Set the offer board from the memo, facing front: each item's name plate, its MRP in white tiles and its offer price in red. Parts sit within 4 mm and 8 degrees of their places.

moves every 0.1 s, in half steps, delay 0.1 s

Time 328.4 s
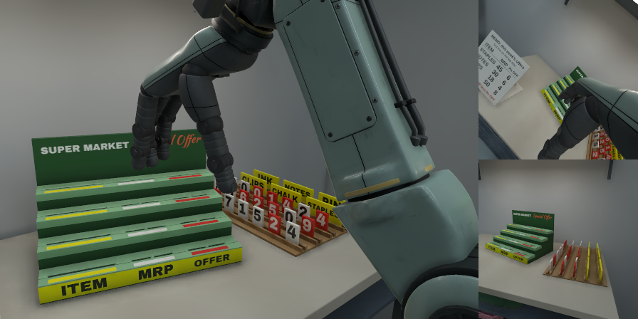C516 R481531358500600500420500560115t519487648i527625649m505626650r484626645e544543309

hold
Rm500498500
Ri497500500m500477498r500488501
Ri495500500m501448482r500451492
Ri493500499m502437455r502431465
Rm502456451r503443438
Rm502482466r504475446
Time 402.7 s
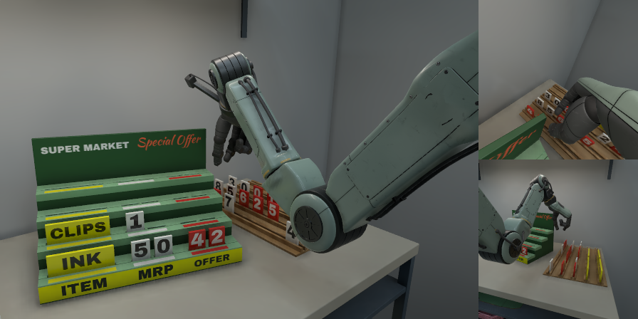C516 R491563487472595514560506580010t519535648i521577650m508552589r487549580e534557398

R514536589492530503500
R512532581494528504500
R511530575494526504500
R509530567496524504500
R508530561496522504500
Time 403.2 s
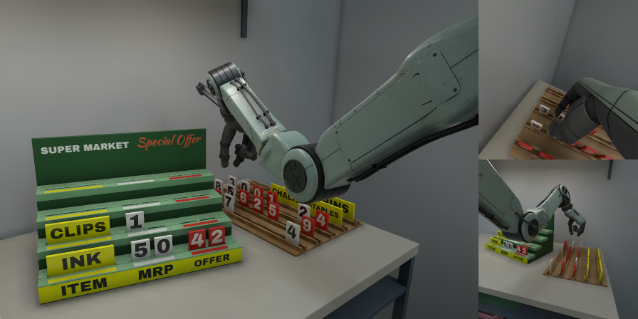C516 R494572508472595513577514562010t519535648i521577650m508552589r487549580e532546410

R504532550498518504500
R503534536500512502500
R503532520500506502500
R500518506
R498506500
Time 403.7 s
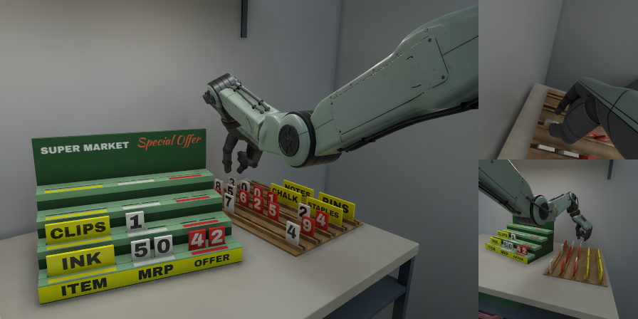C516 R496580520472595514585518550010t519535648i521577650m508552589r487549580e531534419

hold
R498500500500500500500
hold
hold
R500510500t500502500i500498500
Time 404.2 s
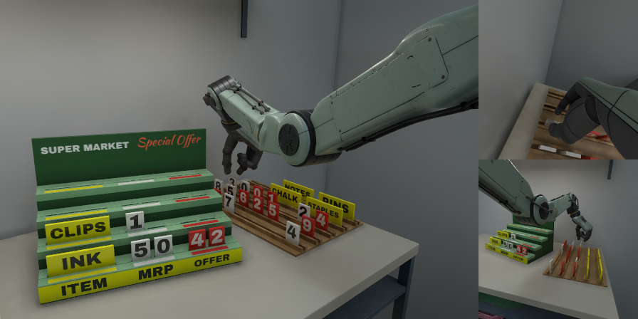C516 R496581521472595514585518549010t519535648i521577650m508552589r487549580e531534419

R500520500t500504500i500495500
R502524500
R502522502t500503500i500495500
R502516502t500503500i501495500
R502512502t500503500i501495500
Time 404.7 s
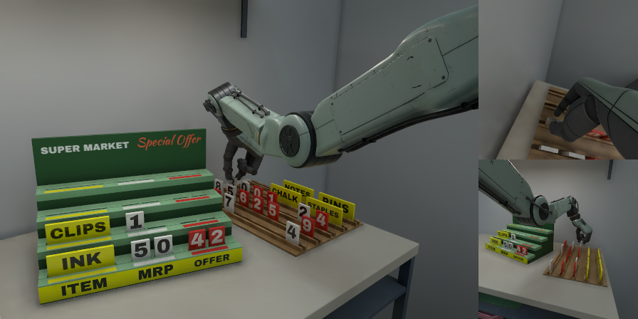C516 R496586521472595514585518550004t520539648i521572650m508552589r487549580e531535419

R502508500t500503500i501495500
Rt499503500i500495500
Rt499503500i500495500
R500500502t500499500i500498499
Rt501506498i501493497m500500499r500500499
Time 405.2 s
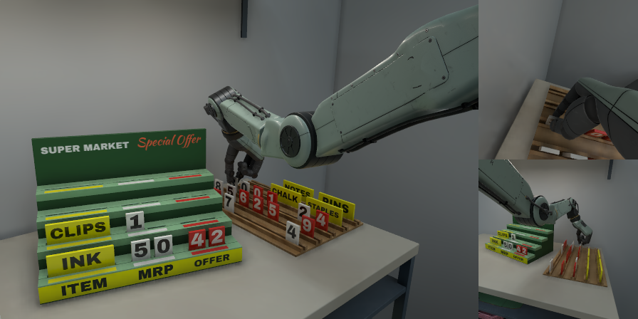C516 R497588521472595514585518549000t519543649i522565651m508552589r487549580e531535419

R500498500t502512496i502489495m500499496r500500496
R500482496t502518494i502489495
R499464490500496498500i502491495m500500496r500500496
R496450476502490498500t502517495m500500496r500500497
R495444462502486498500i502489494m500500496r500500497
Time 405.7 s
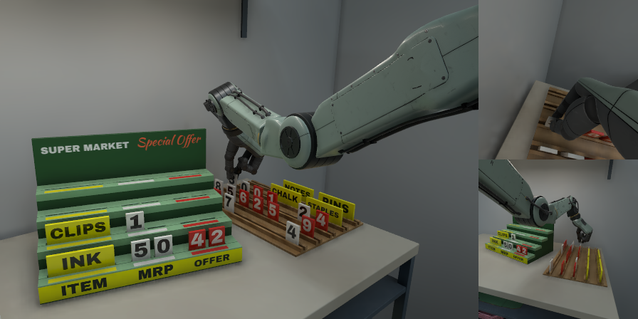C516 R497584520472595514585517551000t519543648i522562650m508552585r487549576e531535419

R493446451502482496500t502512496i502486494m500500496r500500497
R494450443504478496500t502510497i502484494m500500496r500501497
R492456437504476496500
R493454429504474496500m500501497r500501497
R494452421504472496500
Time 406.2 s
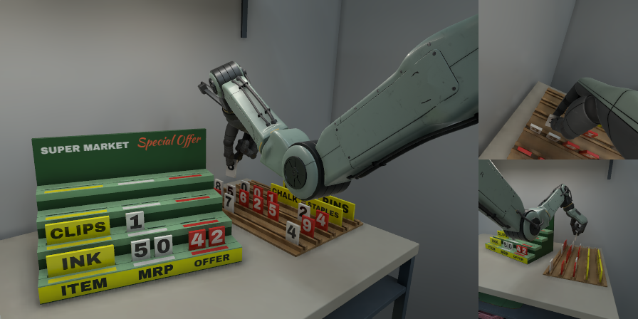C516 R495568504472595513573512568000t519545648i522565650m508552579r487550571e533550407

R490450415504468496500
R486450411504466496500m500501498r500501498
R480454408504466496500
R470458408506466496500
R458464411506464496500
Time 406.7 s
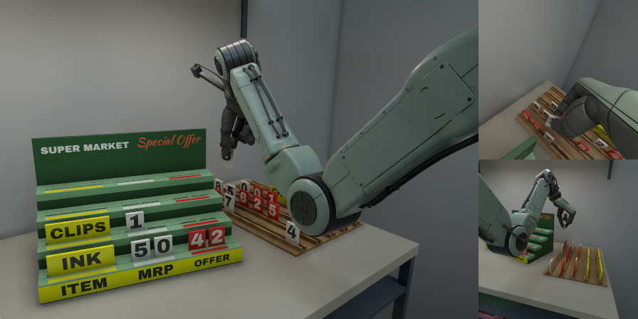C516 R492556482472595510552506585000t519545648i522565650m508554576r487551567e534558397

R448474412506462498500
R438486417506464498500
R429496423506464498500
R421504428506464500500
R416512434506466500500
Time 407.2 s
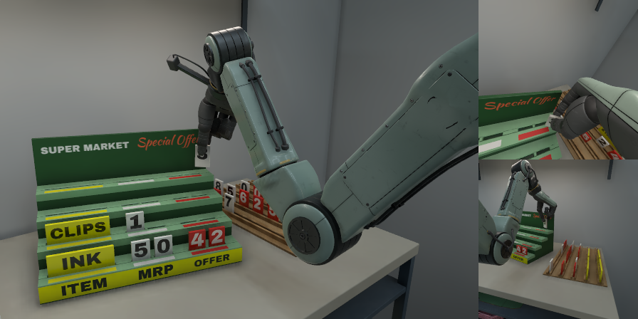C516 R477550459471595508520498598000t519545648i522565650m508554575r487551567e531563385

R414516438506468502500
R414518442506468502500
R416522446506468502500
R419530450506470502500
R439534462504476502500
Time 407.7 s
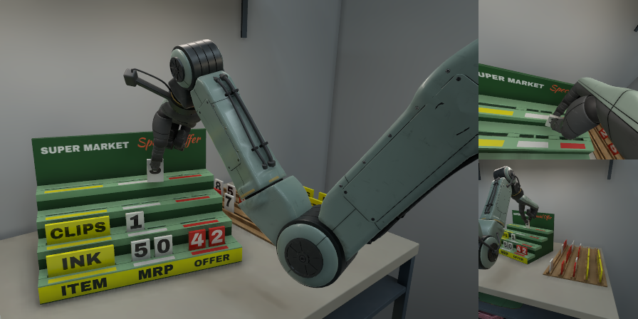C516 R451555440469595504486491599000t519545648i522565650m508554575r487551567e528566374

R464536475502484504500
R485528489
R494514498500498502500
hold
hold
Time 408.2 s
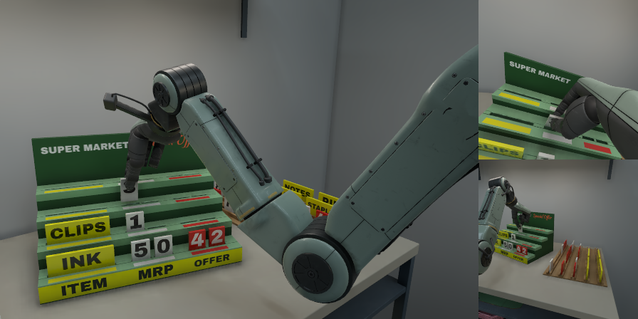C516 R443562435467594502477489597000t519545648i522565650m508554575r487551567e530568371

hold
R502500500498500498500
R502500500492500493500
R500502502492502493500
R500504502
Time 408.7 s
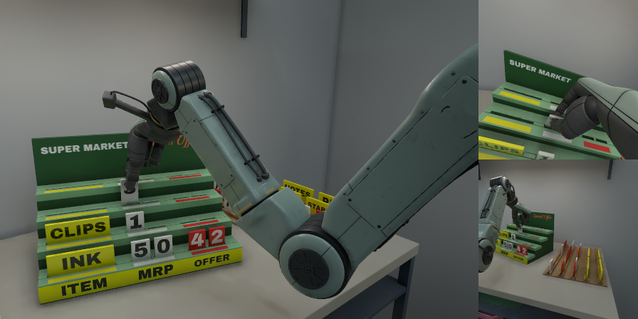C516 R443562435470595499477493597000t519545648i522565650m508554575r487551567e528567372

R500508500
R500510500
R500510500
R500510500
R500510500
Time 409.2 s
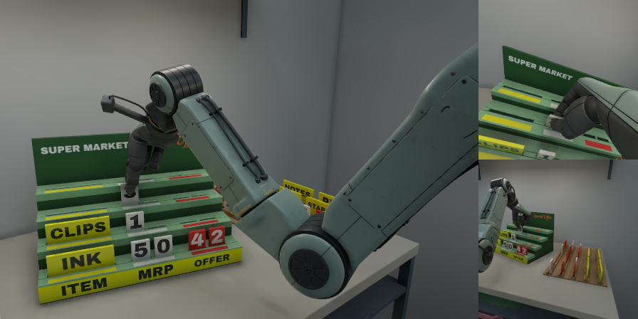C516 R443565435470595499477494597000t519545648i522565650m508554575r487551567e528567372

R500510500
R500510500t503511496
hold
hold
hold
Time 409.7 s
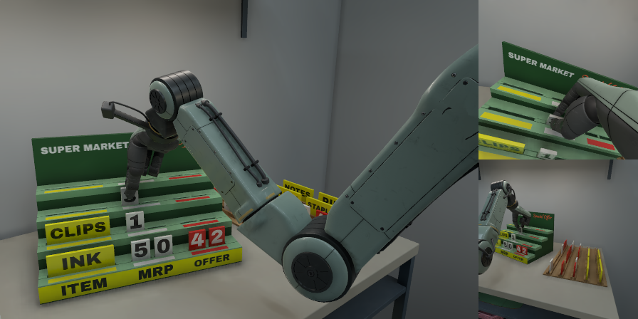C516 R443567435470595499477494597000t520545647i522564650m508554575r487551567e529568372

R502500498506500502500t501506498i501492497
R502500498512500505500t500501500i500499500
R502500496514500507500t500499500i500501500
R502498496514500507500
R502498498510500505500t500499500i500500499
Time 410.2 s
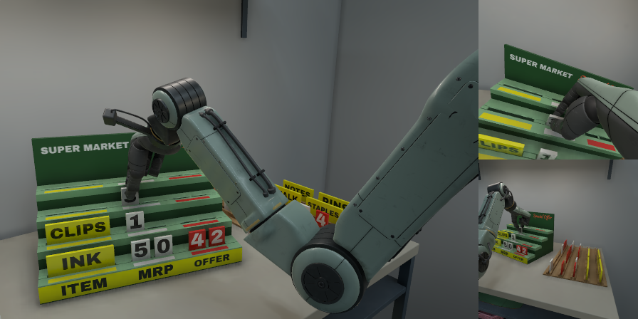C516 R444567435467594507477485596000t519543648i522566650m508554575r487551567e532570369

R500494498506500502500i500501500
R500486500t500496500i499505500
R502480502t501490500i499512499m500499506r500498505
R512472507500504500500t501492501i499509500m500499505r500497507
R527468516498512498500t500496501m500499509r500497508
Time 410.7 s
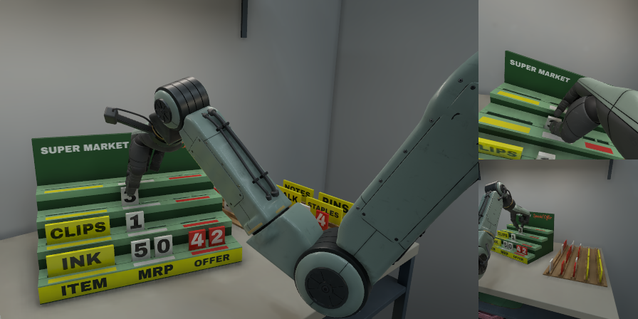C516 R445562436465593511479481596010t520535648i521576649m508553580r487549572e533570368

R550476532494522496500t500500501m500500505r500499507
R569488543492530495500m500501505
R577496548490532495500t500501500m500500503r500501503
R581498550490534495500m499500503
R581498552490534495500m499500502
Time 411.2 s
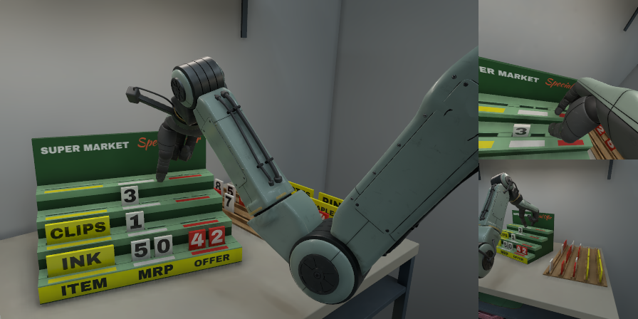C516 R461559446471595512501488599011t520535649i521577650m508553587r487548579e532569372

R578496554490534495500m500500502r500500501
R572496559488536495500m500500502
R565498567488534495500
R559502576488534497500
R550508582488534497500
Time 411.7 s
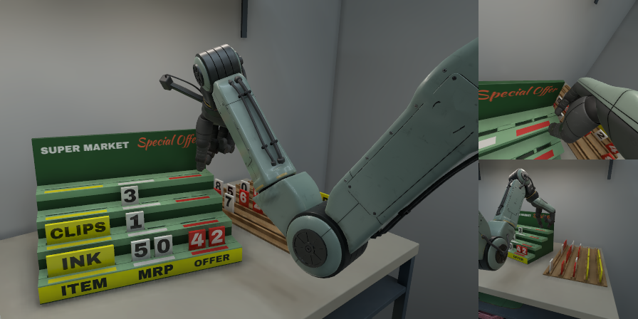C516 R481558462477597511533498594010t520535649i521577650m508553590r487548580e533565382

R538516587488534497500
R526526590490534499500
R512532587492532499500
R502536582492528499500
R497534576492526501500
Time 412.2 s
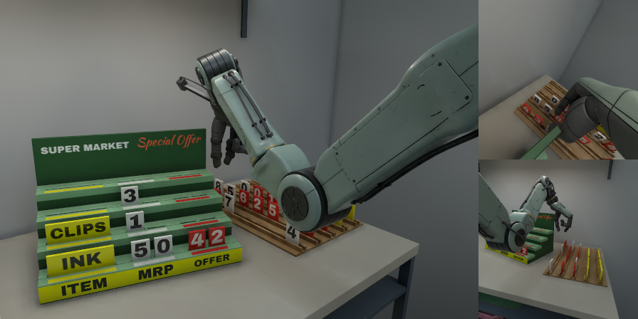C516 R489565486481598506561507579010t520535649i521577650m508553590r487548580e530555398

R493530568494524502500
R491528564496522502500
R492528558496518502500
R492526550496516504500
R491526545496514504500
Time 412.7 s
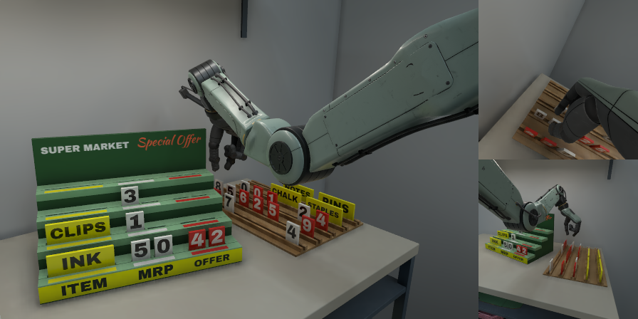C516 R488573504481598503576513564010t520535649i521577650m508553590r487548580e526540412

R491528539498514502500
R494532528500510502500
R497532516500506502500
R498518506
hold
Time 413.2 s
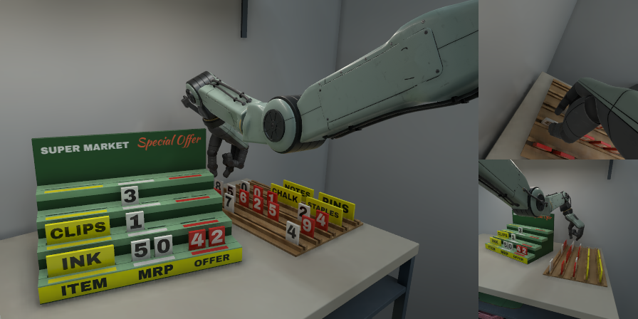C516 R486581512480598502582516555010t520535649i521577650m508553590r487548580e523528419

hold
hold
hold
hold
R500502500t500501500
